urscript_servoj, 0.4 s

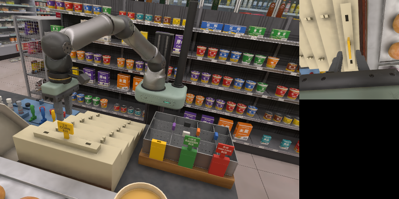R joints 24 52 22 53 -17 78 84, 696 -165 211, 0 0 -100, 100 0 0, 32. Torso joints 569. Base. Camera 1139 206 548, -88 -18 -43, -25 96 11
servoj([0.4162, 0.9083, 0.3859, 0.9231, -0.3049, 1.3594, 1.4671])
rq_move(181)
set_torso([0.569])
set_base([0.000, 0.000, 0.0000])

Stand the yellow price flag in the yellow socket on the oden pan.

servoj([0.4160, 0.9193, 0.3811, 0.9263, -0.3073, 1.3417, 1.4663])
